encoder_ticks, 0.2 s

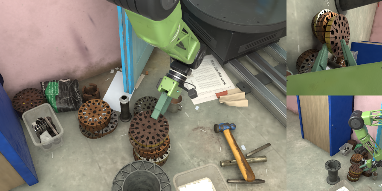R joints 7 101 120 0 -93 90, 649 -67 105, 78 -9 -62, 61 -6 79, 37. Torso joints 427. Camera 1135 138 880, -56 -29 -78, -47 88 0
2123,3194,3415,2047,993,3068,37,427

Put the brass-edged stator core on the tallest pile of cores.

2122,3200,3409,2047,994,3068,36,427
